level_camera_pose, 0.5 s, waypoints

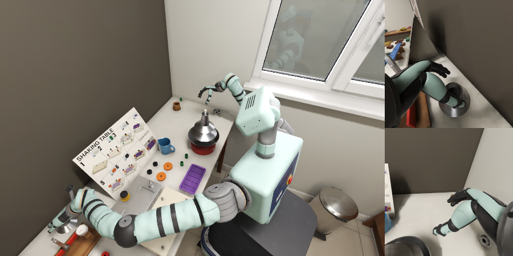R 69 627 926, -50 81 -30, -51 0 86, 66, tips 12 0 105, 18 79 105, 3 79 105. L -580 837 302, -53 79 30, 49 0 87, 70, tips 13 2 105, 18 -80 106, 3 -81 106. Base. Camera 898, 0 69 73, 100 0 0
R517657481450581470449500586066t500500500i500500500m500500500 L355709326447579530549500587070t500500500i500500500m500500500 B500500500

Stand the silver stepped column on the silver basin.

L355716325447579530549500587058t499494500i500507500m501508500
